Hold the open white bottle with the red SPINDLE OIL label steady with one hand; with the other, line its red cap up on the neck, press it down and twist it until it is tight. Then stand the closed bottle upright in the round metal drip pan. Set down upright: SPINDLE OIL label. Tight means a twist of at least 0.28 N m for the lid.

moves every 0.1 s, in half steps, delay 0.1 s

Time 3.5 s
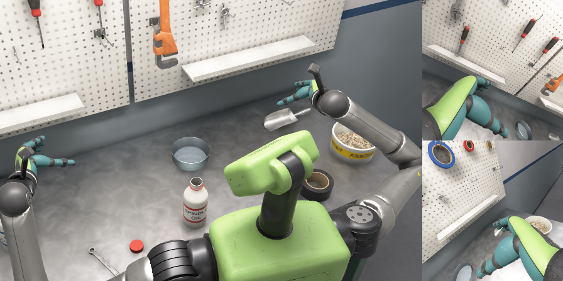C542 R573724553434560545557501582096t515488623i521606624m504606625r487607622l472604602e660745502 L413725484556539573579504438096t515512623i521394624m504394625r487393622l472396602e419786398

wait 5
Lr500503501
Li501500500m501500500r500525500l501510505
Li502500500m502500500r501555484l504540505
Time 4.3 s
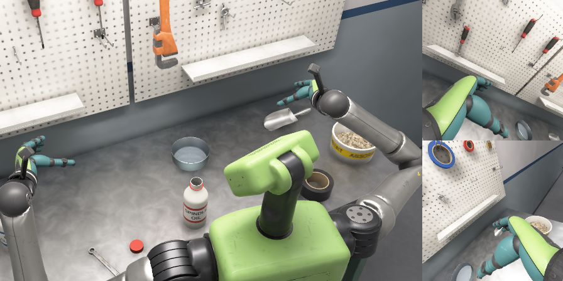C542 R573724553434560545557501582096t515488623i521606624m504606625r487607622l472604602e660745502 L413725484556539573578504438096t515512623i521394624m504394625r487395622l472396602e419786398

Li502500500r502559458l507562483
Lr502538446l506552457
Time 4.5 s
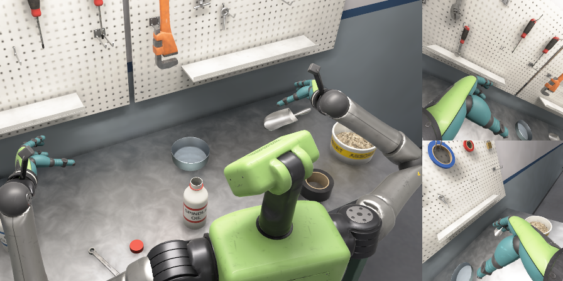C542 R573724553434560545557501582096t515488623i521606624m504606625r487607622l472604602e660745502 L413725484556539573578504438096t515512623i522395624m505394625r488436615l474423610e419786398

Lr501513462l503524456
Lr501501484l500503473
